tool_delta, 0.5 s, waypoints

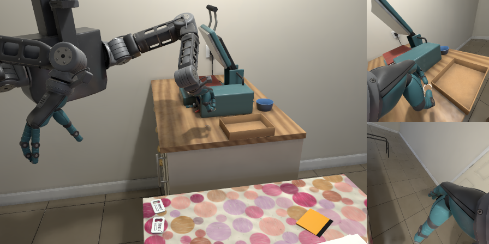R -331 367 651, 12 99 0, -73 9 -68, 96, tips 15 -12 123, 21 106 124, 4 106 125, -13 107 122. L 108 506 1177, 33 94 -7, -30 3 -95, 10, tips 17 -28 107, 18 -62 109, 6 -44 67, -10 -42 59. Base. Camera 612, -2 43 90, 100 4 0

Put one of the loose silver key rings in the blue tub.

R499499500500500500500 L604429484505500486497t500498498i500503499m500500500r500500500 B500500500
